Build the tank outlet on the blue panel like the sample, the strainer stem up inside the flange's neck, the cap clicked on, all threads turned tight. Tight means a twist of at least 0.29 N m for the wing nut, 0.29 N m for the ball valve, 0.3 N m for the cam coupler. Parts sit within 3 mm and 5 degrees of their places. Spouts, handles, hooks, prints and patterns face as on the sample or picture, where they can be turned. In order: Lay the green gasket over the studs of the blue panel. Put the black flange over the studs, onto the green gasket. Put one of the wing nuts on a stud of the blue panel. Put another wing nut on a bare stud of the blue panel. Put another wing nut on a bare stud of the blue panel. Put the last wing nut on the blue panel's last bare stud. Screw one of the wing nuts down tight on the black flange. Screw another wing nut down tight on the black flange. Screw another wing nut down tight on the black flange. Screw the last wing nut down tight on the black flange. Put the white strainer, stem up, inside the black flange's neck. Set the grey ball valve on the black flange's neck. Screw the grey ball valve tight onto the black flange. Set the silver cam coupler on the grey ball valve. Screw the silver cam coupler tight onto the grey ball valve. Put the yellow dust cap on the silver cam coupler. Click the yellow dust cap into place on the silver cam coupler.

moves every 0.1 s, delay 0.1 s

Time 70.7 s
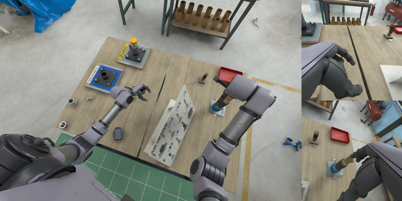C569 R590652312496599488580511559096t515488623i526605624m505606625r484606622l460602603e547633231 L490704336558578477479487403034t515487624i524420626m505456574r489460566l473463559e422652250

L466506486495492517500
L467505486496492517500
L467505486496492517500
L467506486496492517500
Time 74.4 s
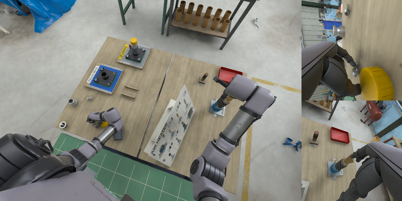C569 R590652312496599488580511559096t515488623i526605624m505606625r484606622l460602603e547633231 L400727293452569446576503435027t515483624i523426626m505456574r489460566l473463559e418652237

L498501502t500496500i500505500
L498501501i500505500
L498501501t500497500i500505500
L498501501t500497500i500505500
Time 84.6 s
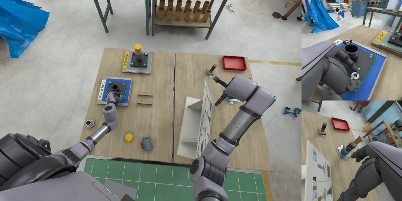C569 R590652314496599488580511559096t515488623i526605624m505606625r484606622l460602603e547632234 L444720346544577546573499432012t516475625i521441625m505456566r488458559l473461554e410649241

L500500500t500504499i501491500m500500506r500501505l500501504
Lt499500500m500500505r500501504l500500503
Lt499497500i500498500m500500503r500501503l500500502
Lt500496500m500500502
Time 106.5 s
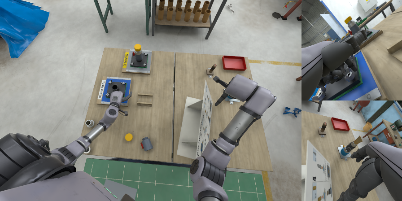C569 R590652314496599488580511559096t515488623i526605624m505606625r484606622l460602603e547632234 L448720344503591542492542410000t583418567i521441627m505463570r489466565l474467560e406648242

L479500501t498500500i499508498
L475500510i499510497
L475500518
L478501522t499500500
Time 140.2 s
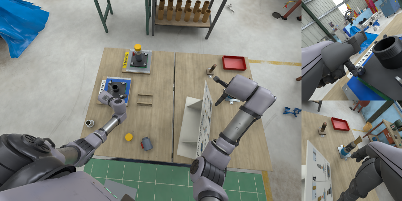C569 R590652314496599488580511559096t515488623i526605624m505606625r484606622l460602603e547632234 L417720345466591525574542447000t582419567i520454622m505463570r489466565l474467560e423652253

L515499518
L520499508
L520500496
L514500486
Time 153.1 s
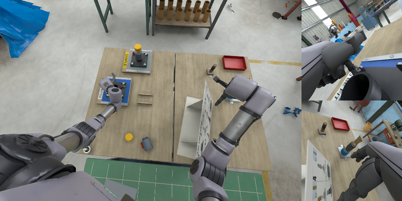C569 R590652314496599488580511559096t515488623i526605624m505606625r484606622l460602603e547632234 L418721371473591532558542430000t583418567i520453623m505463570r489466565l474467560e424649271

L518499510
L520500500
L518500489
L512500483
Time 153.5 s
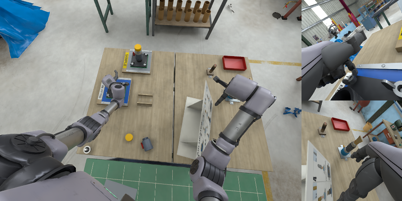C569 R590652314496599488580511559096t515488623i526605624m505606625r484606622l460602603e547632234 L424720376473591532558543430000t583418567i521449624m505463570r489466565l474467560e430647275

L500501480
L490501482
L481501488
L476501497
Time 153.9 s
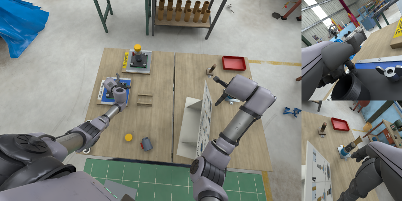C569 R590652314496599488580511559096t515488623i526605624m505606625r484606622l460602603e546632234 L426720369473591533558542430000t583418567i521450624m505463570r489466565l474467560e427650268

L479500509
L486500517
L497500521
L508500520
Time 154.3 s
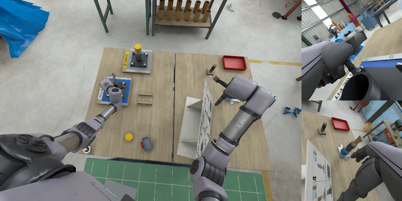C569 R590652314496599488580511559096t515488623i526605624m505606625r484606622l460602603e547632234 L419720371473591532558543430000t583418567i520453623m505463570r489466565l474467560e424649270

L517499512
L521500501500499500500t499500500
L518500490500496500500
L513500484500493500500t499500500
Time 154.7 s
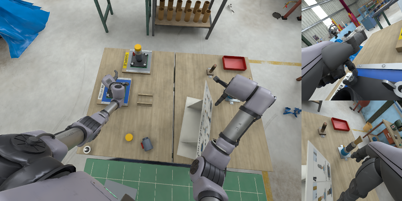C569 R590652314496599488580511559096t515488623i526605624m505606625r484606622l460602603e547632234 L424720376472590532558543431000t582418567i521449624m505463570r489466565l474467560e430647276

L503500481500492500500t498500500
L493501481500491500500
L482502487500491500500
L477502495500491500500t502500500
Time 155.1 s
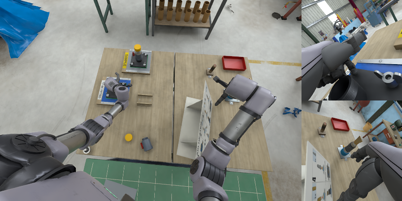C569 R590652314496599488580511559096t515488623i526605624m505606625r484606622l460602603e546632234 L426720369470590530565543437000t580418567i521449624m505463570r489466565l474467560e432649272

L481500506500491500500
L488500512499491500500t502500500
L493500513
L496501513500497500500
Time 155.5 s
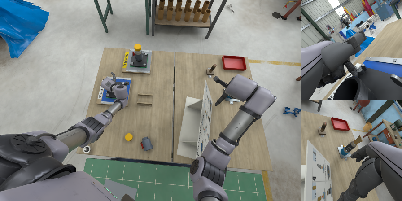C569 R590652314496599488580511559096t515488623i526605624m505606625r484606622l460602603e546632234 L420720370466591526573542446000t582418567i520459620m505463570r489466565l474467560e433647276

L499501514
L502502515500500500500
L503502514
hold
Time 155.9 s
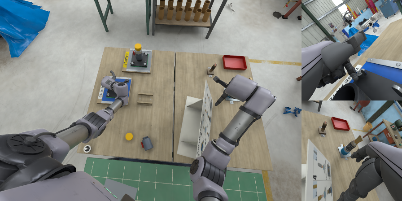C569 R590652314496599487580511559096t515488623i526605624m505606625r484606622l460602603e547632234 L419720371465590525574543448000t582418567i519466616m505463570r489466565l474467560e435646280

hold
L509501500
L514500489
L515495489499497498500
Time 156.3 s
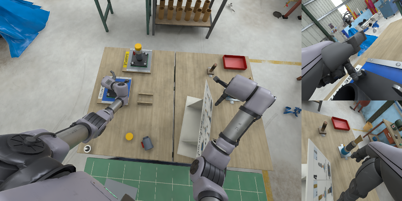C569 R590652314496599487580511558096t515488623i526605624m505606625r484606622l460602603e547632234 L420720371465590525573543447000t582418567i520463618m505463570r489466565l474467560e435646279

L512489494498493496500
L506484499497491495500
L503484500497492495500
L501489500497492495500
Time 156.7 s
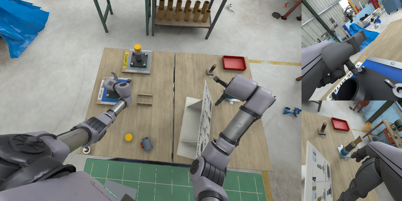C569 R590652314496599488580511559096t515488623i526605624m505606625r484606622l460602603e547632234 L424716367468592521579538452000t582418567i521450624m505463570r489466565l474467560e435648275

L499495501497492496500
L494499501498492496500
L489501501498492496500
L489507501498492495500
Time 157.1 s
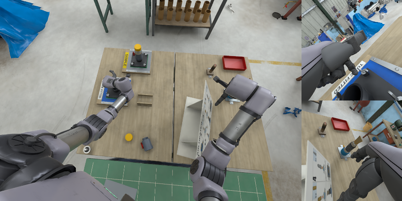C569 R590652314496599488580511559096t515488623i526605624m505606625r484606622l460602603e547632234 L424714367472595514586531460000t582418567i521450624m505463570r489466565l474467560e436647278

L494512502497492495500
L498515504497493495500
L498513505498493496500
L496508506499495497500
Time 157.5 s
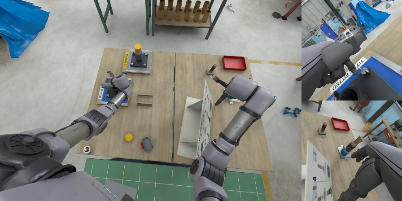C569 R590652314496599488580511559096t515488623i526605624m505606625r484606622l460602603e547632234 L421718368478597508592524469000t582418567i521450624m505463570r489466565l474467560e437644283

L495502506
L496501507
L498501510
L500501512
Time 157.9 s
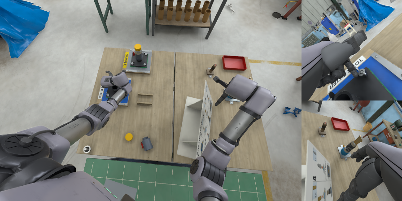C569 R590652314496599488580511559096t515488623i526605624m505606625r484606622l460602603e547632234 L420720369480598506594521473000t582418567i520457621m505463570r489466565l474467560e439642288

L501501514t499500500
hold
L503500511t498500500
hold
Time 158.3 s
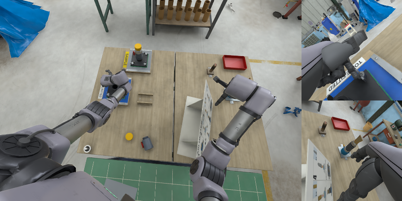C569 R590652314496599487580511559096t515488623i526605624m505606625r484606622l460602603e547632234 L419720371479598505594522474000t582418567i520460619m505463570r489466565l474467560e440640291

hold
L505500503t499500500
L507498496t502500500
L508494492
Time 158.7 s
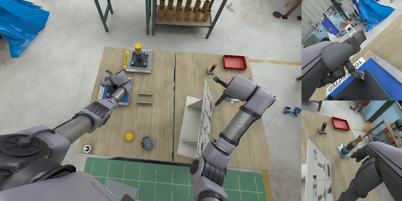C569 R590652314496599487580511558096t515488623i526605624m505606625r484606622l460602603e547632234 L419720370480598506594521473000t580418567i520458620m505463570r489466565l474467560e440641290

L506490491
L504486493
L503484497
L501489500
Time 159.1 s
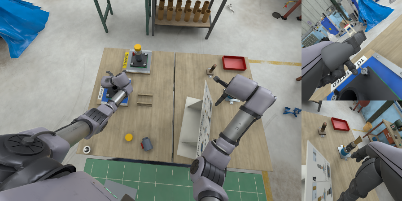C569 R590652314496599488580511559096t515488623i526605624m505606625r484606622l460602603e547632234 L422716367480598506594521473000t582418567i521450624m505463570r489466565l474467560e437644283

hold
L497500501
L495502502
L496507503
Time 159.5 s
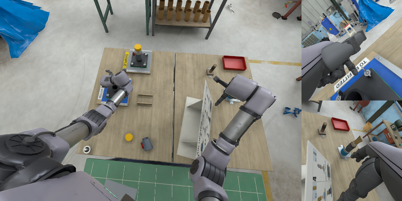C569 R590652314496599488580511559096t515488623i526605624m505606625r484606622l460602603e547632234 L422713367480598506594521473000t582418567i521450624m505463570r489466565l474467560e435645283

L498513501
L500515503
L499514505
L497508507
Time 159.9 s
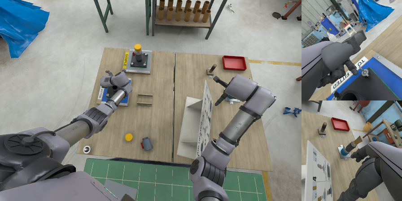C569 R590652314496599488580511559096t515488623i526605624m505606625r484606622l460602603e547632234 L421717368480598506594521473000t582418567i521450624m505463570r489466565l474467560e437643285

L496503506
L497500507
L499500509
L501499511
